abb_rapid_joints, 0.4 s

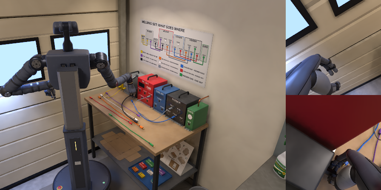R joints 30 15 32 54 -17 -87 121, 500 -537 861, 42 10 -90, -79 -44 -42, 14, tips 14 31 124, 24 59 126, 6 61 124, -10 43 56, -22 42 51. L joints -5 53 -61 143 -24 -92 104, 289 201 986, 16 -11 -98, -86 -50 -9, 23, tips 15 -27 125, 24 -66 126, 7 -66 125, -10 -40 66, -22 -40 59. Torso joints 883. Base. Camera -1672 -212 1938, 88 -18 -44, -18 -98 3
T_ROB_R: MoveAbsJ [29.5,15.5,31.7,53.6,-17.0,-87.0,120.8], vmax, fine, tool0;
T_ROB_R: g_MoveTo 14.0;
T_ROB_R: Set_thumb [13.6,31.0,124.1];
T_ROB_R: Set_index [23.9,59.3,125.9];
T_ROB_R: Set_middle [5.7,60.7,124.0];
T_ROB_R: Set_ring [-9.8,42.9,56.1];
T_ROB_R: Set_little [-21.7,41.6,50.7];
T_ROB_L: MoveAbsJ [-4.5,52.9,-60.9,143.4,-24.5,-92.5,103.8], vmax, fine, tool0;
T_ROB_L: g_MoveTo 23.5;
T_ROB_L: Set_thumb [14.9,-27.5,124.6];
T_ROB_L: Set_index [24.1,-66.2,125.8];
T_ROB_L: Set_middle [6.7,-65.7,125.3];
T_ROB_L: Set_ring [-9.8,-40.3,66.2];
T_ROB_L: Set_little [-21.7,-39.5,59.4];
Set_torso [883.1];
Set_base [0.0,0.0,0.0];

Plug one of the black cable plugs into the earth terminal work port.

T_ROB_R: MoveAbsJ [33.3,17.9,31.3,46.6,-17.3,-84.3,121.2], vmax, fine, tool0;
T_ROB_R: g_MoveTo 0.3;
T_ROB_R: Set_thumb [21.2,66.1,108.1];
T_ROB_R: Set_index [19.6,39.2,116.7];
T_ROB_R: Set_middle [4.8,44.7,116.2];
T_ROB_R: Set_ring [-10.0,42.8,56.0];
T_ROB_R: Set_little [-21.3,41.6,50.6];
T_ROB_L: MoveAbsJ [-4.2,52.4,-60.8,143.2,-24.2,-92.8,103.4], vmax, fine, tool0;
T_ROB_L: g_MoveTo 24.0;
T_ROB_L: Set_thumb [15.1,-27.5,124.5];
T_ROB_L: Set_index [24.1,-66.3,125.8];
T_ROB_L: Set_ring [-9.8,-39.8,66.0];
T_ROB_L: Set_little [-21.6,-39.5,59.5];
Set_base [0.1,0.0,0.0];
